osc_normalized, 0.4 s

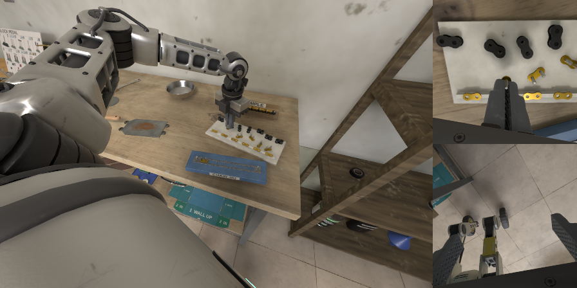R 373 -279 235, 0 0 -100, 0 -100 0, 110. L 478 286 53, 0 0 -100, -13 -99 0, 3. Base. Head 39 48. Camera 102 49 429, 53 42 -74, 62 -78 0

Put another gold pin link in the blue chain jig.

[0.000, 0.000, 0.000, 0.000, 0.000, 0.000, -1.00, -0.313, -0.093, 0.095, -0.003, -0.002, -0.438, 0.99, 0.000, 0.000, 0.000, 0.000, 0.000]
